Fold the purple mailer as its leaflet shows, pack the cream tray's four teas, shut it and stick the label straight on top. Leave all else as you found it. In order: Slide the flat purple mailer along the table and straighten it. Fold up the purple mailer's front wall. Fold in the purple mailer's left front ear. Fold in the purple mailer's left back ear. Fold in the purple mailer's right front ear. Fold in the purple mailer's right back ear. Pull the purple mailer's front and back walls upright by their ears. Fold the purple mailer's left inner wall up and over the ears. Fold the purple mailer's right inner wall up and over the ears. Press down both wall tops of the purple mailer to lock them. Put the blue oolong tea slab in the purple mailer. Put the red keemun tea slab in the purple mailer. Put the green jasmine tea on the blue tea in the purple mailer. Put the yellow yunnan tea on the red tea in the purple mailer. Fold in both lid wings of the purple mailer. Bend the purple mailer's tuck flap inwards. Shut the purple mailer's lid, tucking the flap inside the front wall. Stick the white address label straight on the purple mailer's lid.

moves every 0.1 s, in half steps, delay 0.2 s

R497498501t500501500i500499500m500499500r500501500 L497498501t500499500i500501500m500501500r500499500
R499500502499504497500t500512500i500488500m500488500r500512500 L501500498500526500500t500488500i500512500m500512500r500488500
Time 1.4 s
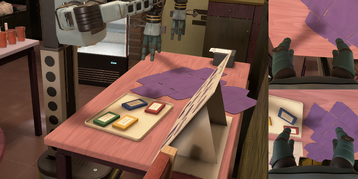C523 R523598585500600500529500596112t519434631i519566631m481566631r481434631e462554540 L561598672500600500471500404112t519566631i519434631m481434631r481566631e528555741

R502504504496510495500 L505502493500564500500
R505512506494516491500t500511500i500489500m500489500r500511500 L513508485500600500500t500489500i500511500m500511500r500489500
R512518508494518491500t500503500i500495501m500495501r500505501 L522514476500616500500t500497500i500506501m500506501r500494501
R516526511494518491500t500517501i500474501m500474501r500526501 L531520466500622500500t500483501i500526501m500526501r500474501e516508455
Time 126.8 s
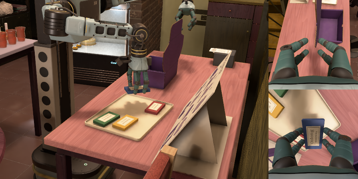C523 R509624555500600500476500597049t519468631i519533631m481533631r481468631e432561548 L569585667490576436404509526025t519521631i519479631m481479631r481521631e519554755

R534470602500584500500
R510476629500556500500
R489482656500528500500e541482521
R504490670e567486537
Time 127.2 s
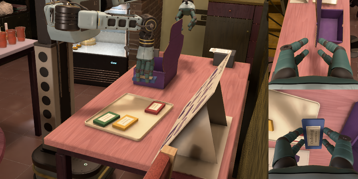C523 R516618571499600500530500595049t519468631i519533631m481533631r481468631e441557551 L569586667490576436404509526025t519521631i519479631m481479631r481521631e519554755

R533496674e595486559
R563500675e620492586
R578504678e626496609
R577504673
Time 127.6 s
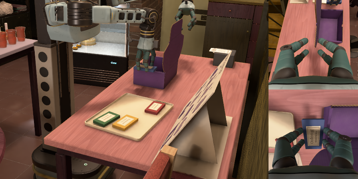C523 R519616599499600499537501593049t519468631i519533631m481533631r481468631e452554557 L569585667490576436404509526025t519521631i519479631m481479631r481521631e519554755

R572506662
R558518638
R544540608
R527574570e535538566
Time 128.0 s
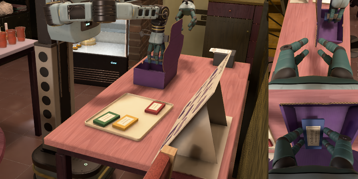C523 R532617628498600499537502593049t519468631i519533631m481533631r481468631e472554577 L569586668490576436404509526025t519521631i519479631m481479631r481521631e519554755

R515602537
R504604515
R499588504
R498558499
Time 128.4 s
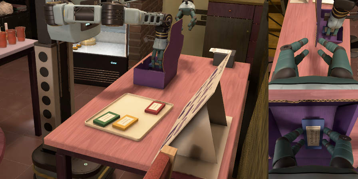C523 R537628640498600499537501593049t519468631i519533631m481533631r481468631e480560591 L569586668490576436404509526025t519521631i519479631m481479631r481521631e519554755

R498536499t500504500i500494499m500496500r500504500
Rt500501500i500498500m500499500r500501500
R497506498t500499500i500501500m500501500r500499500
Rt500497500i500503500m500504500r500497500
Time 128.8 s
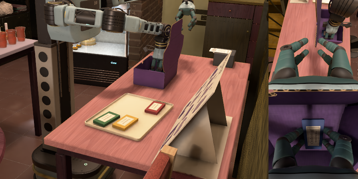C523 R537641641499600500537501593049t519468631i519533631m481533631r481468631e481567592 L569586668490576436404509526025t519521631i519479631m481479631r481521631e519554755

Rt500496500i500505500m500505500r500496500
Ri500504500
hold
Ri500503500m500503500
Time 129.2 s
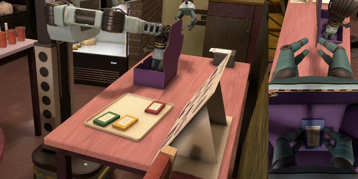C523 R537641640499600500537500593055t519464631i519535631m481535631r481465631e480567592 L569586668490576436404509526025t519521631i519479631m481479631r481521631e519554755

Ri500503500m500503500
hold
R498496499
R498466499r500499500
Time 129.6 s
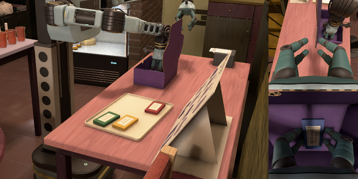C523 R537641640499600500537500593058t519463631i519537631m481538631r481463631e480567592 L569586668490576436404509526025t519521631i519479631m481479631r481521631e519554755

R498428499e498462496
R495392494t500499500i500499500m500499500e494444488
R490376483i500499500e488440479
R479398456e477448460
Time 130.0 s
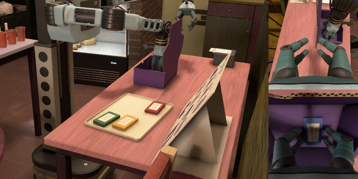C523 R537634640499600500537500593060t519463631i519539631m481539631r481463631e480565591 L569586668490576436404509526025t519521631i519479631m481479631r481521631e519554755

R465434427
R448468389
R431486357
R419492332e397496375
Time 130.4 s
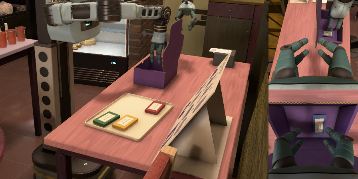C523 R534618633500600500537500593060t519462631i519538631m481538631r481463631e477555585 L569586668490576436404509526025t519521631i519479631m481479631r481521631e519554755

R413496320t500494500i500505500m500505500r500494500e380496382
R418498324t500493500i500506500m500506500r500493500
R432500331
R463504336
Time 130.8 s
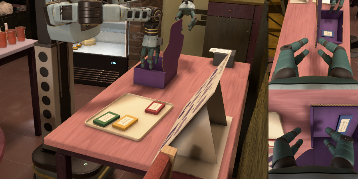C523 R521617604501600500537500593064t519460631i519540631m481540631r481461631e460554564 L569586667490576436404509526025t519521631i519479631m481479631r481521631e519554755

R494508340499504502500
R513512358499524502500e479510488
R522516381497546501500e497506498
R523520399497572501500e514504505
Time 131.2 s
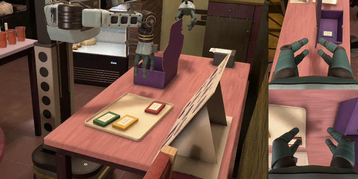C523 R516617577500600501538499593072t519456631i519544631m481544631r481456631e444556552 L569585667490576436404509526025t519521631i519479631m481479631r481521631e519554755

R525524411497590501500
R527528419497602501500
R527530426497606501500
R524532434497608501500
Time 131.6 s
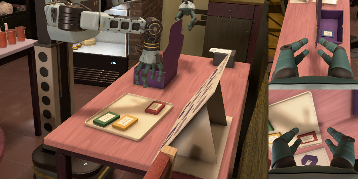C523 R521620559499600501573500569072t519456631i519544631m481544631r481456631e444557552 L569586667490576436404509525025t519521631i519479631m481479631r481521631e519554755

R521530442496606499500
R519526452497606498500e529512515
R515522464497604498500e529506515
R509514477498590499500
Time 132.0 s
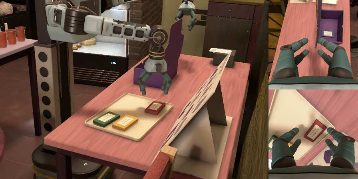C523 R525626548499600500599501513072t519456631i519544631m481544631r481456631e449561555 L569586667490576436404509526025t519521631i519479631m481479631r481521631e519554755

R505508486498570499500
R499502494498544499500
R498500499
hold
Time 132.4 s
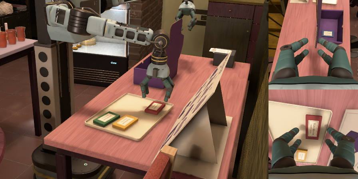C523 R527628544499600500593501463072t519456631i519544631m481544631r481456631e452561556 L569586667490576436404509526025t519521631i519479631m481479631r481521631e519554755

hold
hold
R495524504t500503500i500496500m500495500r500505500
R491548506t500506500i500491500m500491500r500509500
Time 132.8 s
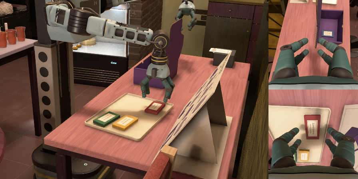C523 R527628544500600500590500457072t519456631i519544631m481544631r481456631e452562556 L569586667490576436404509526025t519521631i519479631m481479631r481521631e519554755

R490560508t500503500i500496500m500496500r500504500
R492554504i500501500m500501500r500499500
R496540502t500499500i500503500
R497528501
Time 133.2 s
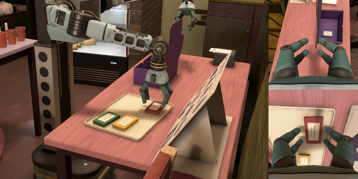C523 R527636545500600500591500458063t519460631i519538631m481538631r481462631e452564556 L569586667490576436404509526025t519521631i519479631m481479631r481521631e519554755

hold
hold
hold
Rt500506500i500494500m500493500r500506500
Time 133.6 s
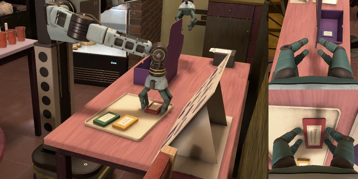C523 R526640545500600500591500458066t519459631i519541631m481541631r481459631e453567556 L569585667490576436404509526025t519521631i519479631m481479631r481521631e519554755

Rt500512500i500488500m500487500r500512500
Rt500512500r500512500
Rt500503500i500493500m500495500r500506500
Rt500503499i500492499m500493499r500507499
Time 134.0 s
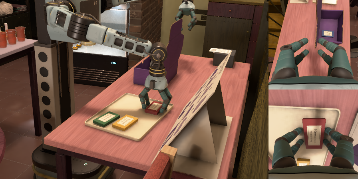C523 R526640545500600500591500458054t519466631i519536631m481534631r481465631e452567556 L569586667490576436404509526025t519521631i519479631m481479631r481521631e519554755

hold
Ri500493499
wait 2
R496472502
R496444502500498500500
R498426503500482500500e494466498
R497428505500464500500
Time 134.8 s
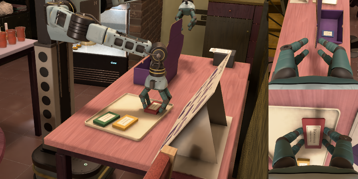C523 R526640545500600500591500458049t519468630i519533631m481532631r481467631e452567556 L569586667490576436404509526025t519521631i519479631m481479631r481521631e519554755

R494440513500436500500
R491452520500414500500
R484462533502402501500
R480468542502396501500e483484493
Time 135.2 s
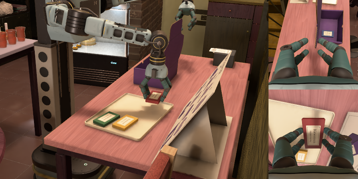C523 R526628546500600500597500475049t519468630i519533631m481532631r481467631e450561555 L569585667490576436404509526025t519521631i519479631m481479631r481521631e519554755

R477472554502396501500
R476474563500396500500
R471478573500396500500
R470478579500396500500
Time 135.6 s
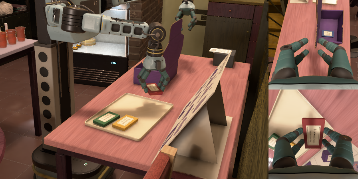C523 R523622552500600500594500535049t519468630i519533631m481532631r481467631e447559553 L569586667490576436404509526025t519521631i519479631m481479631r481521631e519554755

R468480588502404501500e492490497
R468482602502420501500e497486501
R470484630502448501500
R477486657
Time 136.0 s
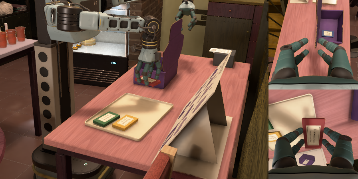C523 R519619565501600499557500582049t519468630i519533631m481532631r481467631e443557552 L569585667490576436404509526025t519521631i519479631m481479631r481521631e519554755

R507492673
R542496675e607486567
R567504670502500501500e622492587
R573510658e617500598
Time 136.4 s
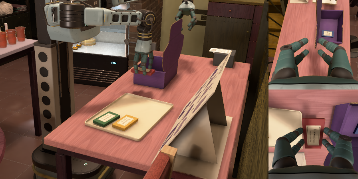C523 R515616589501600499536500593049t519468630i519533631m481532631r481467631e447555554 L569585667490576436404509526025t519521631i519479631m481479631r481521631e519554755

R560536631e595516591
R542564597
R523594558
R508608527
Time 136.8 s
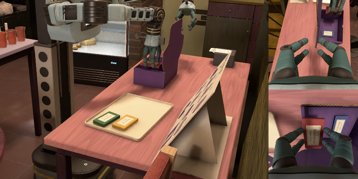C523 R526618616499600499535501593049t519468630i519533631m481532631r481467631e467554570 L570586668490576436404509526025t519521631i519479631m481479631r481521631e519554755

R502598508
R499574502t500502500i500496499m500495499r500505499
R498542499t500501500i500499500m500498500r500502500
R497518501t500499500i500501500m500501500r500499500
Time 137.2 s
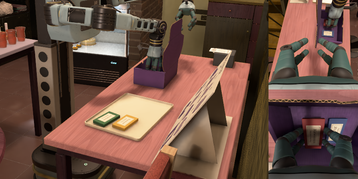C523 R529635624499600500536501593049t519468630i519533631m481532631r481467631e472563576 L569586668490576436404509526025t519521631i519479631m481479631r481521631e519554755

Rt500497500i500503500m500504500r500497500
Rt500495500i500504500m500504500r500496500
Rt500496500
Rm500503500r500497500
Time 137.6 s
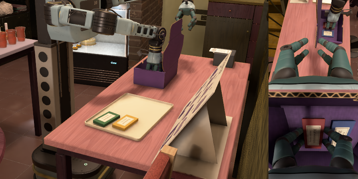C523 R529640624500600500536500593052t519466631i519535631m481534631r481466631e473566576 L569586668490576436404509526025t519521631i519479631m481479631r481521631e519554755

hold
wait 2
R498494499
R498464499e500478500 Le503500495
R497428498e497458498
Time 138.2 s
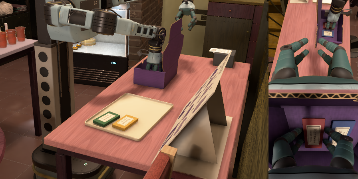C523 R529640624500600500536500593058t519463631i519537631m481537631r481462631e473566576 L569586668490576436404509526025t519521631i519479631m481479631r481521631e519554755

R494392491
R489378480
R477400452
R461434419
